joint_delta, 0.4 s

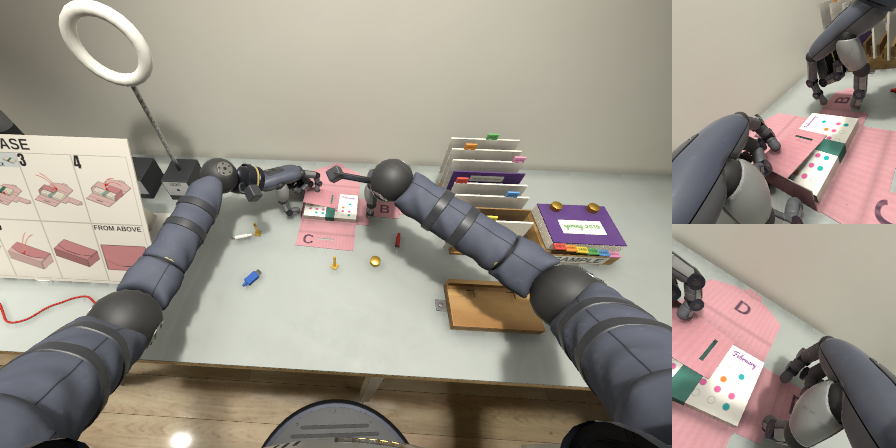R joints 43 23 -56 89 17 -77 63, 607 -99 826, 1 7 -100, 98 -18 0, 26, tips 16 19 124, 16 74 125, 6 45 63, -10 43 57, -22 41 51. L joints 38 14 -27 61 78 -59 -42, 627 52 820, -7 -46 -88, -65 69 -31, 36, tips 15 -12 112, 15 -82 114, 6 -44 74, -10 -40 66, -21 -39 59. Torso joints 706. Base. Camera 122 -2 1408, 59 -2 -81, -3 -100 0

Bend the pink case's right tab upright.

R510498475469489498492515t499490493i499510491m500499511r500497509l501498508 L500498498489498501498500t500500500i500501500m500500500r500500500l500500500 T501 B500500500
